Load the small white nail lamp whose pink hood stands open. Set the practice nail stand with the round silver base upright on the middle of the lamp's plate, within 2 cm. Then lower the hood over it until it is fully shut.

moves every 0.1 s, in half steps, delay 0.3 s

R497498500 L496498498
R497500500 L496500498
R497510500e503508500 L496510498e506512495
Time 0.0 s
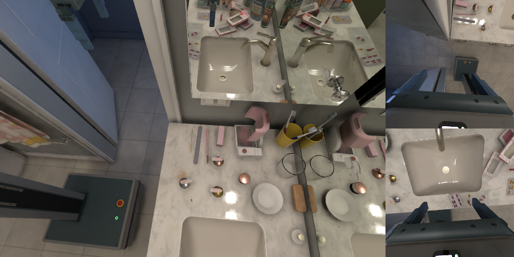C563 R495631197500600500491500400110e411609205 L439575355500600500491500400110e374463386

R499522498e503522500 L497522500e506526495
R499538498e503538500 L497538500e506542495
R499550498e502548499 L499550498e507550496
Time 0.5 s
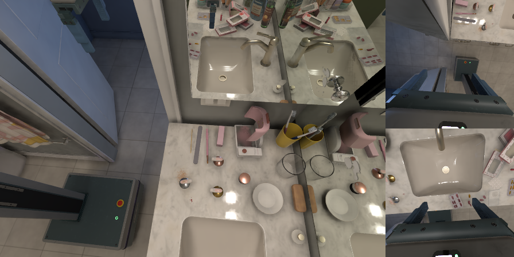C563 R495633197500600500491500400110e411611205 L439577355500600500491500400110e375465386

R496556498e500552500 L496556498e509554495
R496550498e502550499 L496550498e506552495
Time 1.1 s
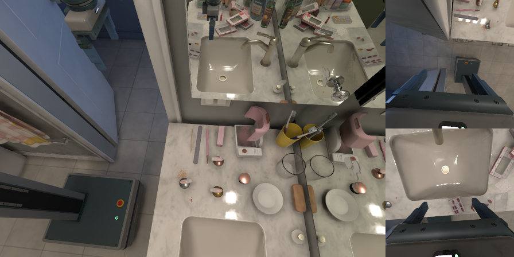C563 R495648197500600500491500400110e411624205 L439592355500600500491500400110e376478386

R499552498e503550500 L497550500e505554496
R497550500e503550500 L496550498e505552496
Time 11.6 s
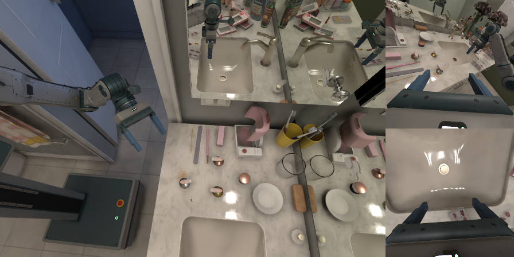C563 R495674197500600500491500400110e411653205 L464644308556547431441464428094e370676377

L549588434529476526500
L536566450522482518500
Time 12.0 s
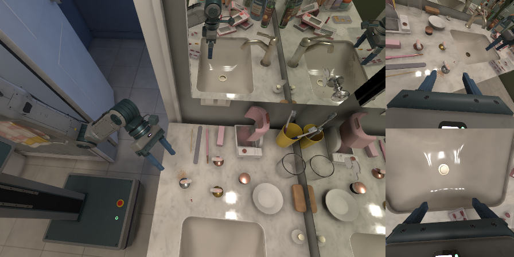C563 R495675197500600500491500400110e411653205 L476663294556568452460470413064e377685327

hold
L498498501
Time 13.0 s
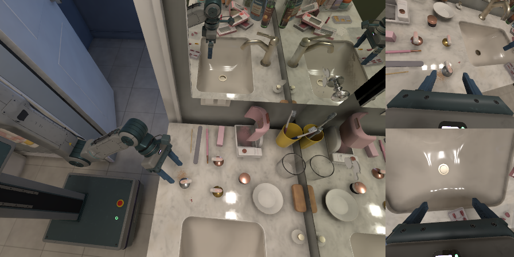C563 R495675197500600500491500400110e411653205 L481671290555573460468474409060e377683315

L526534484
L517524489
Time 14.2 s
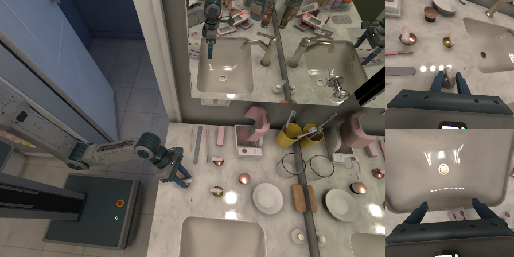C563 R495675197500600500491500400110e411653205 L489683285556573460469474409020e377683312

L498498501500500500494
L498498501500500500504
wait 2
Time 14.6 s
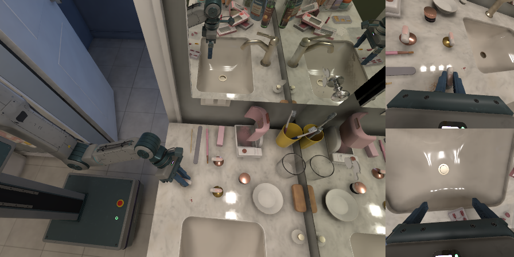C563 R495675197500600500491500400110e411653205 L489683285556573460469474409015e377683312

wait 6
L500498503
hold
hold
hold
L498474501
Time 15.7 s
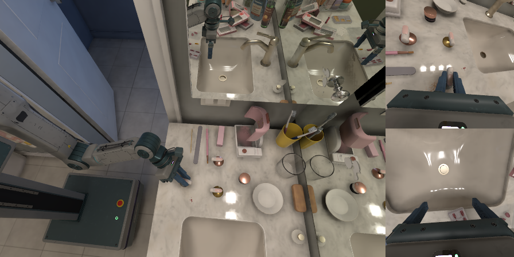C563 R495675197500600500491500400110e411653205 L489683285556573460469473409015e377683312

L503450503500498500500
L516420516500492500500
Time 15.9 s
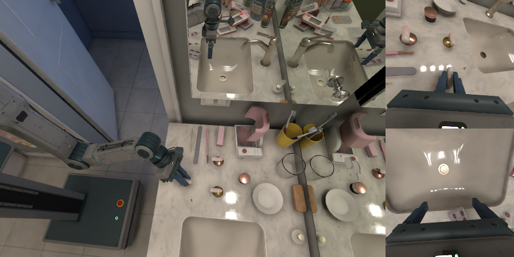C563 R495675197500600500491500400110e411653205 L490683285556573460469473409015e378683312

L531412534500484500500
L554428559500474500500
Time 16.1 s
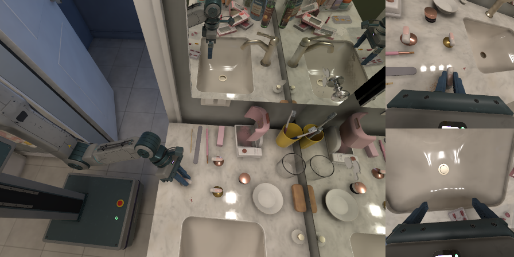C563 R495675197500600500491500400110e411653205 L490682285556573460469474409015e378683312

L573456580500466500500
L589482595500460500500
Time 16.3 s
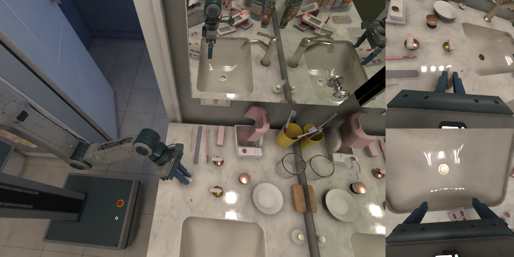C563 R495675197500600500491500400110e411653205 L491675286557573462471474408015e381681312

L594492602502456499500
L594496602500456497500
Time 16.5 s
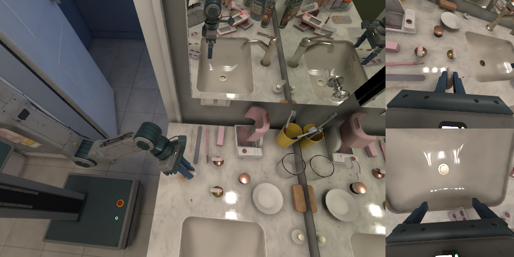C563 R495675197500600500491500400110e411653205 L496669291559573466479474406015e386679314

L591496601500454497500
L590496600500454497500
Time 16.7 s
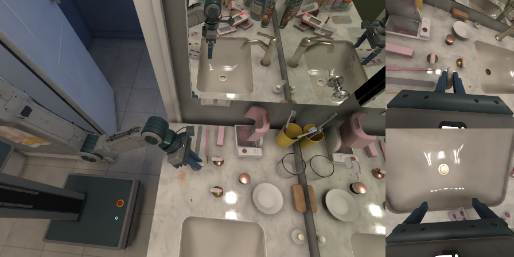C563 R495675197500600500491500400110e411653205 L504668299562573473490473404015e392677319

L590498600502456499500
L587498597500458500500
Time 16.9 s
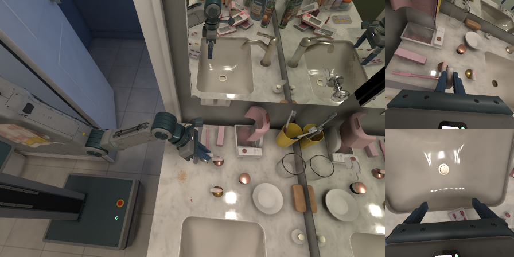C563 R495675197500600500491500400110e411653205 L514668310566573484505474404015e399674326

L579498590500460500500
L563498573500468500500
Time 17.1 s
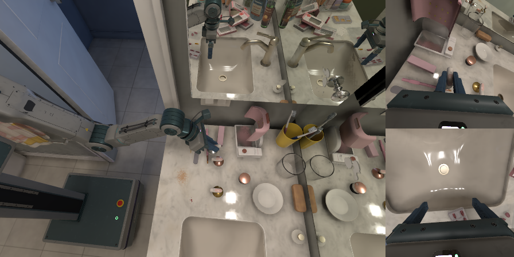C563 R495675197500600500491500400110e411653205 L520668316568573490515474405015e402672327

L543498553502476499500
L524496529
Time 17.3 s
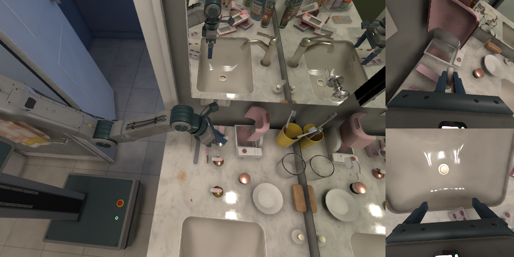C563 R495675197500600500491500400110e411653205 L527668324568573499526474407015e407668330

hold
L501496504
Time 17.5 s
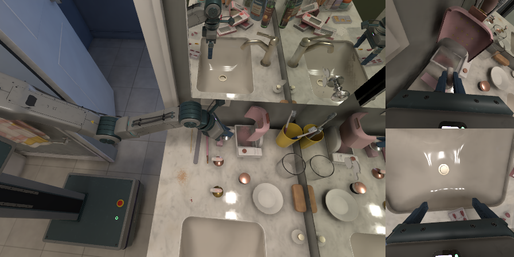C563 R495675197500600500491500400110e411653205 L533669330568573505535474410015e411664333

hold
hold
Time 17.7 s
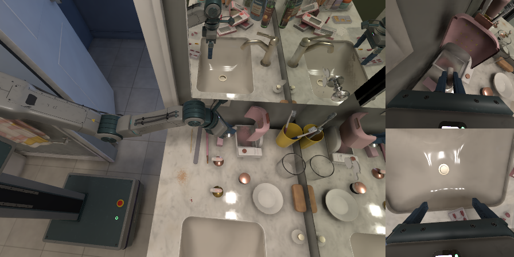C563 R495675197500600500491500400110e411653205 L535668333568573508538474411015e413662333

L517506502
L538514505
L562522509
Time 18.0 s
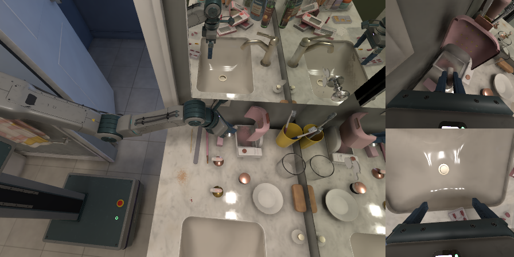C563 R495675197500600500491500400110e411653205 L535668333568573508538474411015e414662334

L571526511
L574528512499502498500
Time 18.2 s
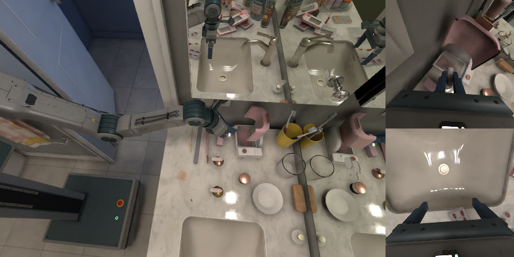C563 R495675197500600500491500400110e411653205 L536669333568573508538474411015e414662334

L570530510
L552530506
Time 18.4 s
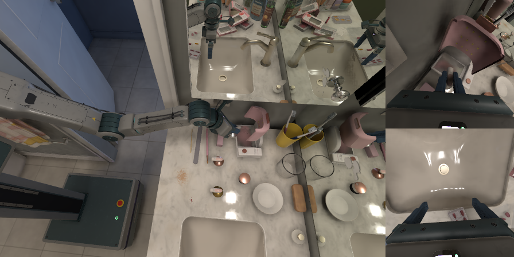C563 R495674197500600500491500400110e411653205 L540671334568573508539474411015e417659334

L531528503
L511522501
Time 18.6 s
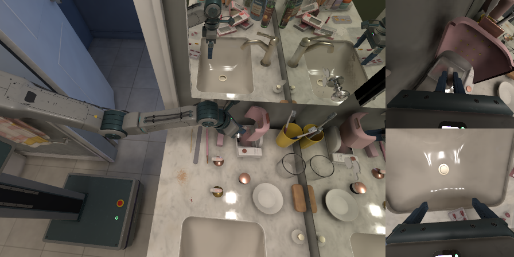C563 R495675197500600500491500400110e411653205 L547674335568573508538474411015e421654334

L502516499500500500515
L497508500
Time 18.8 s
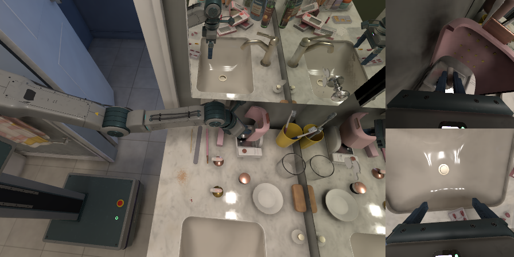C563 R495675197500600500491500400110e411653205 L553677336568573507538474411015e425649334

hold
L497500500
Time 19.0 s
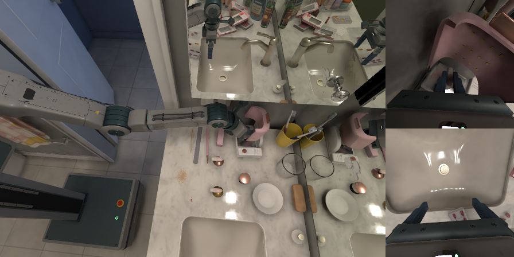C563 R495675197500600500491500400110e411653205 L555679336568573507538474411015e426648334

hold
hold
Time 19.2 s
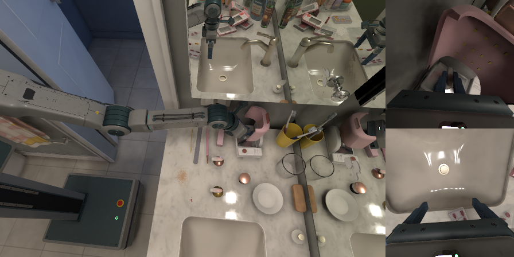C563 R495674197500600500491500400110e411653205 L555680336568573507538473411015e426647334

hold
hold
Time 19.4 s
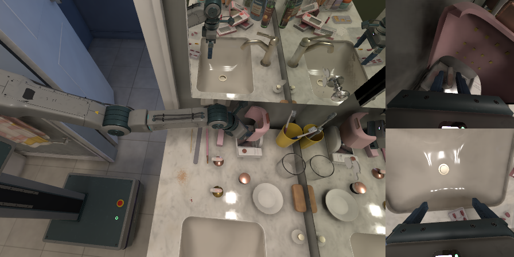C563 R495675197500600500491500400110e411653205 L555681336568573507538473411030e426648334

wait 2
L497496500
hold
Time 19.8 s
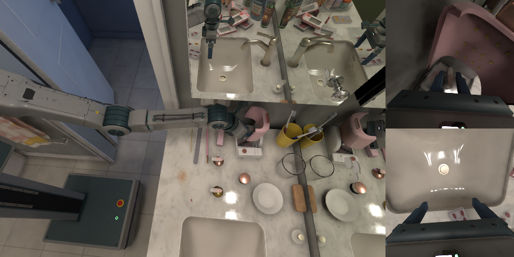C563 R495675197500600500491500400110e411653205 L555680336568573507538474411030e426647334

hold
L484478493507502499500
L469458487514502499496
L449434479524506498500
L438422476533508499489
L443416459538512499500
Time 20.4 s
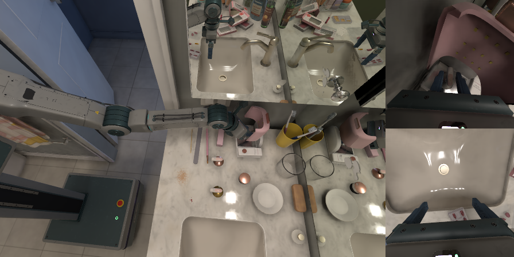C563 R495675197500600500491500400110e411653205 L554680336568573508538474411030e426648333

L459418438541516500492
L487424418541520503500
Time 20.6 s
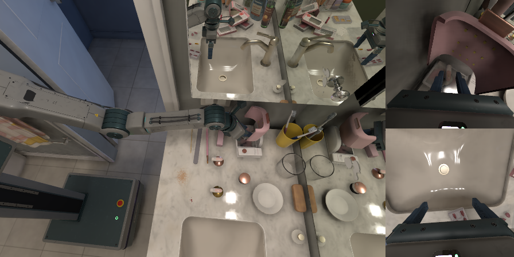C563 R495675197500600500491500400110e411653205 L551675334569572511536479409027e423651332

L516432406539522504496
L547436415538524505500
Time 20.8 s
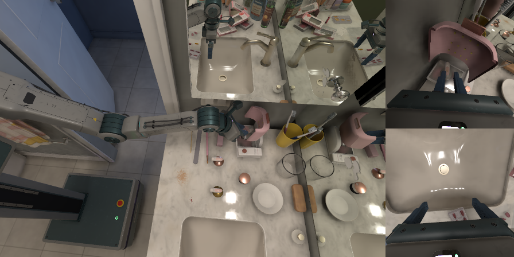C563 R495674197500600500491500400110e411653205 L546669331569570516533489406019e420655328

L571442432538524505495
L589446463538526505500
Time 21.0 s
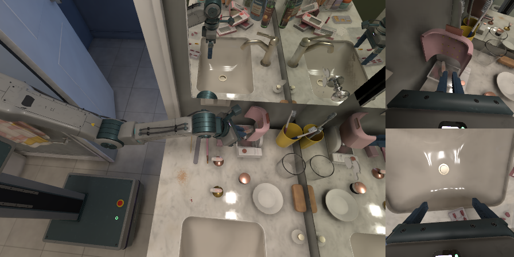C563 R495674197500600500491500400110e411653205 L543662325570568521528500404011e420655322

L595452489536524506500
L589462523536522506500
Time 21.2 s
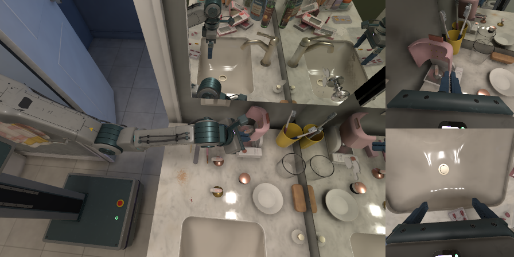C563 R495675197500600500491500400110e411653205 L547657317571567524521512403004e423650316

L574470543534520506500
L550482555528516506500
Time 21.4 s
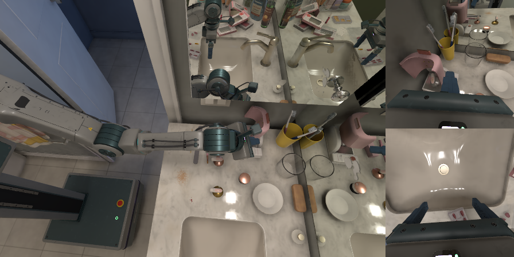C563 R495675197500600500491500400110e411653205 L554653313571565526514523404000e428642313

L528490552519512505500
L511496538
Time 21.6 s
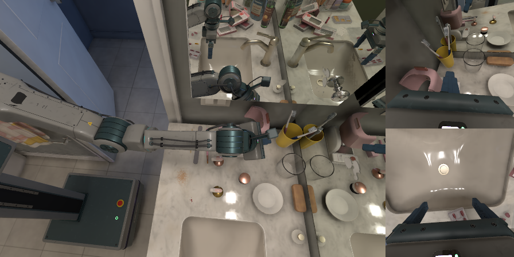C563 R495675197500600500491500400110e411653205 L562649313572564528507533406000e434631313

hold
hold
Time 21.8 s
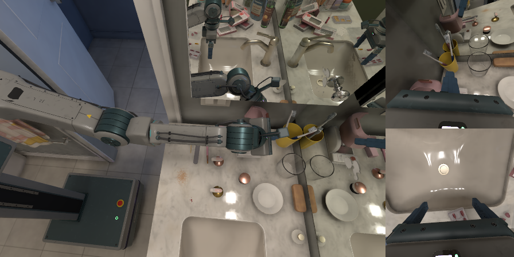C563 R495675197500600500491500400110e411653205 L568648317572562530502542409000e438622315

hold
hold
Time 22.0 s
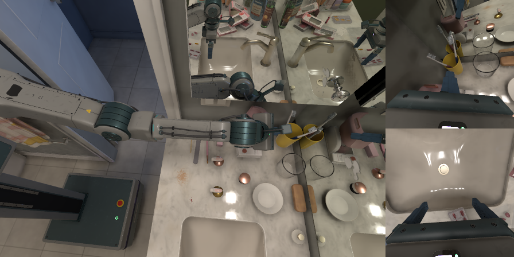C563 R495675197500600500491500400110e411653205 L570648321572562531499546411000e440619317

L494496502
L494498505
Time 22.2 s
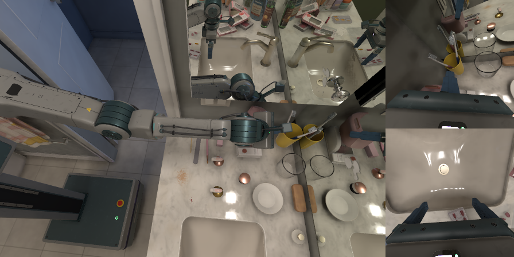C563 R495675197500600500491500400110e411653205 L570648322572562531498546411000e440618317

L492508512500498500500
L487520519
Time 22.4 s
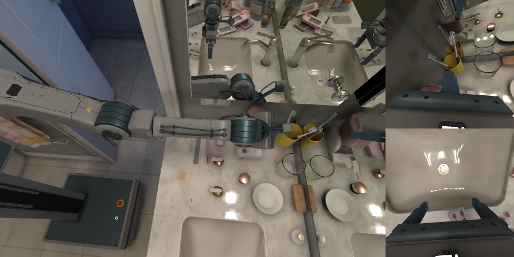C563 R495675197500600500491500400110e411653205 L570648322572562531499546411000e440618317

L473518517498496501500
L456512513497494503500
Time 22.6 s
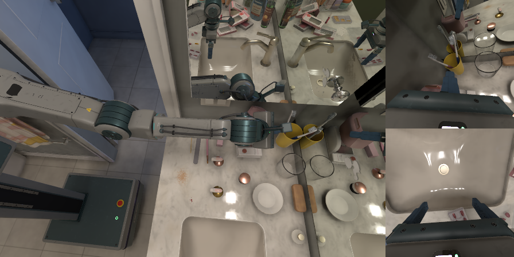C563 R495675197500600500491500400110e411653205 L570648322572562531499546411000e440618317

L438510507493490504500
L426516504490486503500
